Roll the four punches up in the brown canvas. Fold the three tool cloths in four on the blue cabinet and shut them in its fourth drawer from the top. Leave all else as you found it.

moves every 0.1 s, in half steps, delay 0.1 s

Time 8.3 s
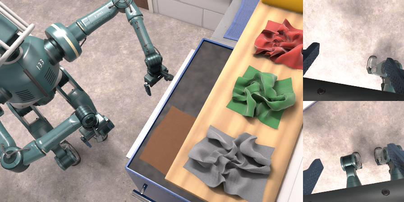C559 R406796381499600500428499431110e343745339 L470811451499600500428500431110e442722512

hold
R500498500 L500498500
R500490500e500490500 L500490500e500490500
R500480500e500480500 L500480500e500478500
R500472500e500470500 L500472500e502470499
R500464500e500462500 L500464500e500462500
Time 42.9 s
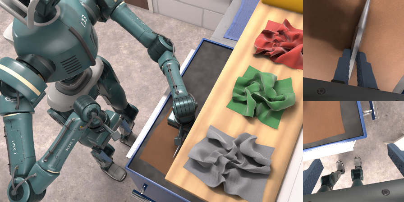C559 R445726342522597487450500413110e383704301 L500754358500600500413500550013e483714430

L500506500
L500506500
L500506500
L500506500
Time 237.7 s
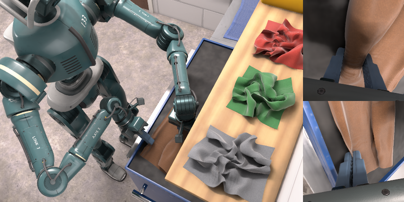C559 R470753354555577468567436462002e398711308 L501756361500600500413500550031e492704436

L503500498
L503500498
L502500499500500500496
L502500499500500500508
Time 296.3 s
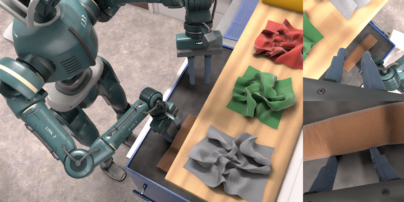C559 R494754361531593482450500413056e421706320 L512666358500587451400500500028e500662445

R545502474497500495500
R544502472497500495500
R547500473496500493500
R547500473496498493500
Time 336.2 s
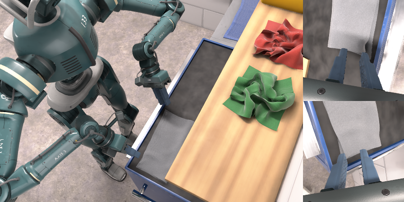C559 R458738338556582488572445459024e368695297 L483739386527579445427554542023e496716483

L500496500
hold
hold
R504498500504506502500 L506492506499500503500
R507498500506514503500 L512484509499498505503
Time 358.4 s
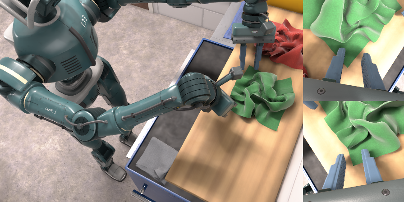C559 R533683356547582533558500418028e439671334 L550684379495586449400500509029e504670453

R501508502 L499510498
R501508502 L499510498
R500508500 L502508499
R500500500 L500500500
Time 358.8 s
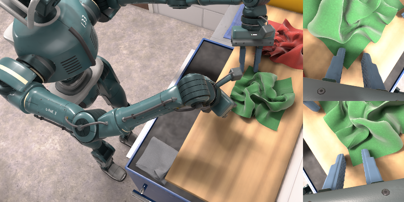C559 R533684356548582533558499418029e439672334 L550686379496586449400500509029e504671453

hold
hold
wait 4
R502504499 L502502499
R502506499 L502506499
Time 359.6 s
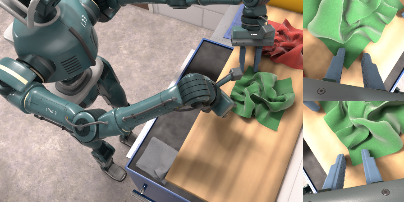C559 R533684356547582533558499418028e439672334 L550686378495586449400500509029e504671453

R500508500501500502503 L501508502
hold
R502510499 L503510501
R501510497500500500495 L502510499501498502497
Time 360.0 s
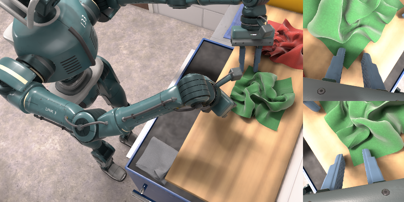C559 R533684356547582533558500418031e439672334 L550686379496585448400501509029e504672454

hold
R500512500501500502495 L500512500501500502494
R501512502
R501510502500500504496 L500510500501500502496
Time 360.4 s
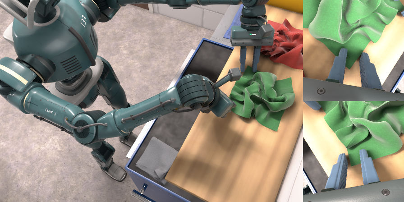C559 R532684356548581533558499418023e438673333 L550686379496585448400501508023e504672454

R501512502 L500510500
R500512504501500502494 L500512500503500501495
L498512501
R501510502499500503495 L498512501502500503495
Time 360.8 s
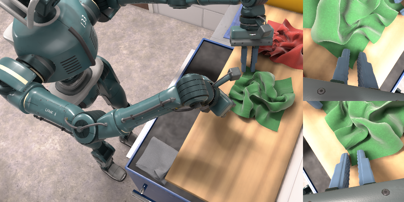C559 R532684357548581533558499418012e438673333 L549686379497585448400501508011e504673455

R501510502
R501512502501500502497 L499512498501500502497
hold
L500512500502500503495
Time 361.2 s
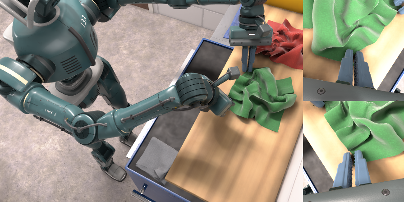C559 R532684357548581533558499418007e438673333 L549686379497585448400501508005e504673455

R501510502
L502510499503500501500
hold
R500512500
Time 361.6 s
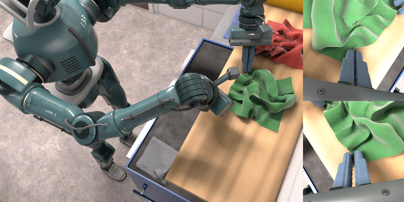C559 R532684357548581533558499418007e438673333 L549686379496585448400501508002e504673455

L502512499
hold
R502510499 L502510499
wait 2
L502512499
R502512499
hold
L502510499
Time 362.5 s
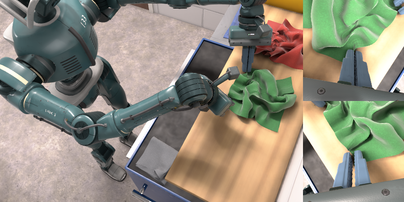C559 R532684357548581533558499418007e438674333 L549686379496585448400501508002e504673455

R502510499
L502512499
hold
R502512499499500503500
L502510499
hold
R502510499 L502512499
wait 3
R502512499
L502510499
hold
L502512499
R502510499
hold
hold
R502512499
hold
L502510499
hold
R502510499 L502512499
hold
hold
R502512499
hold
hold
R502510499
hold
R502512499
hold
L502510499
R502510499
L502512499
hold
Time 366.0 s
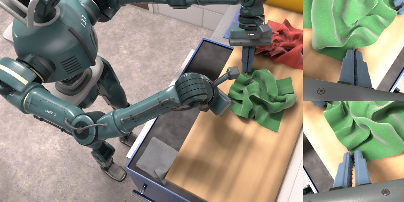C559 R532684357548581533558499418007e438673333 L549686379496585448400501508002e504673455

R502512499
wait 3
R502510499
hold
hold
R502506499499502505497
R503502498498504508508
R506500499496504509500
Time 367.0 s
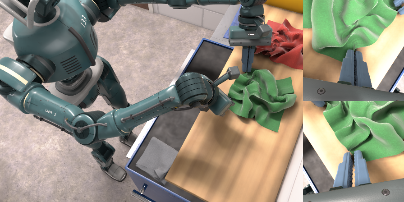C559 R532684357547582532557500418000e439672335 L549686379496585448400501508002e504673455

R508496498495504507525
R510496497496504505500
R511498496499502503517
R512500497
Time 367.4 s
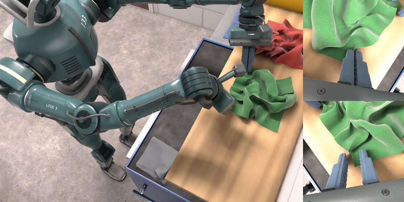C559 R533683357543585529554501416034e441667340 L549686379496585448400501508002e504673455

R510502497
R508504498
R506508499
R503510501
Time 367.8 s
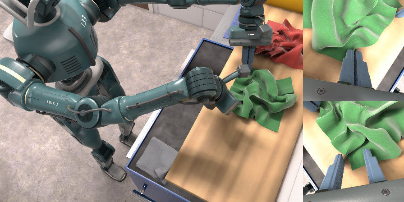C559 R535684356543585529554501416034e442667342 L549686379496585448400501508002e504673455

R502510499
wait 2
R502510499
hold
R502512499
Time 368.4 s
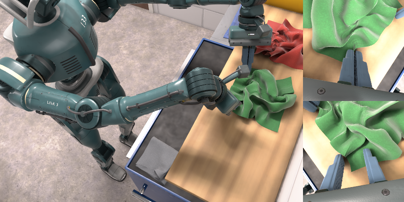C559 R535684356544585529555500416034e442667341 L549686379496585448400501508002e504673455

hold
R502514499
hold
R502514499501500502496
hold
R502514499502500503494
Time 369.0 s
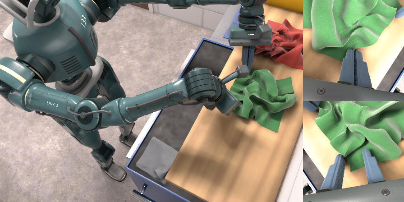C559 R535684356545585529555499416030e441668340 L549686379496585448400501508002e504673455

hold
hold
hold
R501514502500500504494
hold
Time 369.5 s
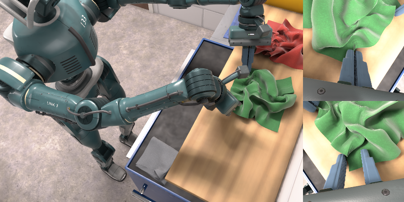C559 R535684356545585529555500416022e441667341 L549686379496585448400501508002e504673455

hold
hold
R501514502501500502497
R501514502501500502497
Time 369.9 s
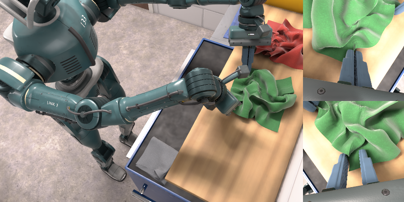C559 R535684356545585528555499416019e441668340 L549686379496585448400501508002e504673455

hold
hold
R503514501502500503493
hold
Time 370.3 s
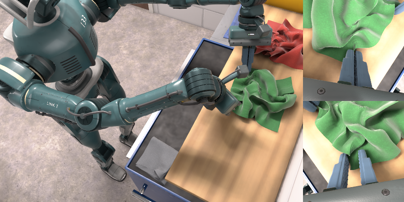C559 R535684356545585529554500416013e441668340 L549686379496585448400501508002e504673455

hold
hold
R503514501499500503497
hold
hold
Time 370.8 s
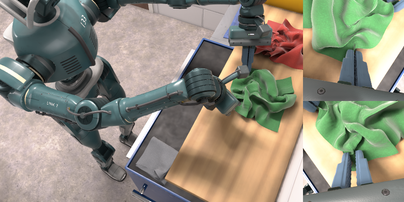C559 R535684356545585528554499416010e441668340 L549686379496585448400501508002e504673455

hold
R501514502502500503495
R501514502502500503495
R502514499
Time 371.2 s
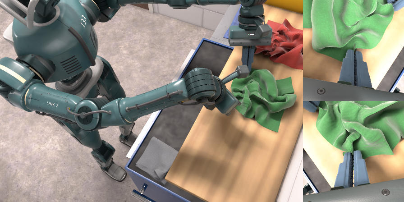C559 R535684356544585529554500416005e441668340 L549686379496585448400501508002e504673455

hold
hold
R502514499499500503490
hold
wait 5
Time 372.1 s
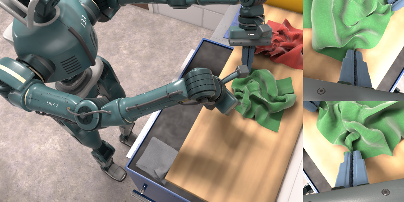C559 R535684356544585529555500416003e441668340 L549686379496585448400501508002e504673455

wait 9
R502508499 L502504499501502502500
R500498500501498502500 L500494500501504502500
R498486501501494502500 L497484502501504502500
R494476501501494502500 L493474504501506502500
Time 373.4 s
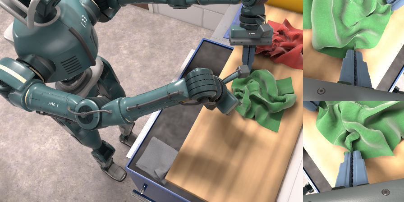C559 R535683356543585530556501417003e442666342 L549684379494586449401499510002e504672454

R489470504498494501500 L491470508502508499500
R484470505497492499500 L487468510501508497500
R477466504496490498500 L480468514500508496500
R468464505494488497500 L473464521499510494500
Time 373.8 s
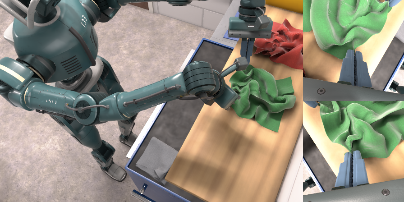C559 R531676357542586531561499421003e441663341 L546677381493586450401501516002e504668454

R459464505494488497500 L465464527497512495500
R451468508492486498500 L458468531497512495500
R449478509492486498500 L457478530498512492500
R450488510492488498500 L456486528499512491500e506510545
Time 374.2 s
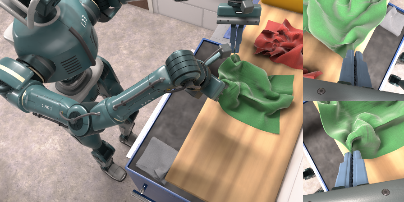C559 R521669359541586529569492428003e437664333 L537670388493585448403507525002e505670462

R447494512490488499500 L454494532500512493500e504504555
R442496515488488500500 L452494533500510493500e502508552
R440496516488488500500 L449496532499510491500e501504553
R440498516488488500500e474494467 L449498532499512491500e498500552
